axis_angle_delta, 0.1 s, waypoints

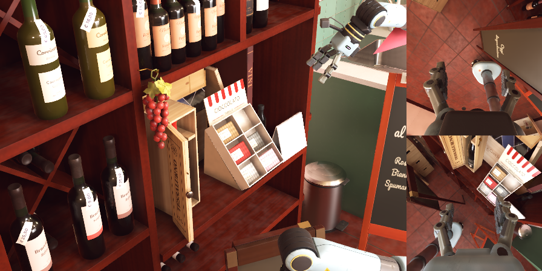R 412 -428 486, 61 -5 -79, 1 -100 7, 83. L 615 240 181, 0 0 -100, 0 -100 0, 104. Camera 814 937 1089, -3 -86 -51, -100 6 -4

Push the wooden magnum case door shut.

right position: 3.6 0.6 -3.5; rotation: 0.94 -0.23 -0.24 9.3
left position: -0.1 0.1 0.0; rotation: -0.75 -0.26 0.60 0.1
